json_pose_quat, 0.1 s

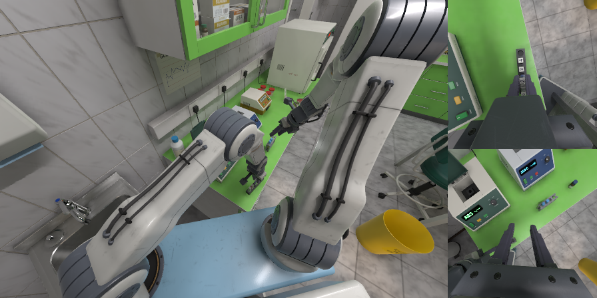R 706 -354 1136, 41 11 -90, 8 -99 -8, 34. L 585 -250 936, 15 -21 -97, -82 -58 0, 12. Camera 236 -14 1634, 64 -12 -76, -18 -98 0
{"right": {"position": [0.706, -0.354, 1.136], "rotation": [0.050, -0.975, -0.031, -0.214], "gripper": 0.034}, "left": {"position": [0.585, -0.250, 0.936], "rotation": [0.061, 0.880, -0.456, 0.117], "gripper": 0.012}}

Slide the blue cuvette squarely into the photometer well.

{"right": {"position": [0.705, -0.354, 1.136]}, "left": {"position": [0.591, -0.246, 0.981], "rotation": [0.051, 0.912, -0.388, 0.121], "gripper": 0.009}}
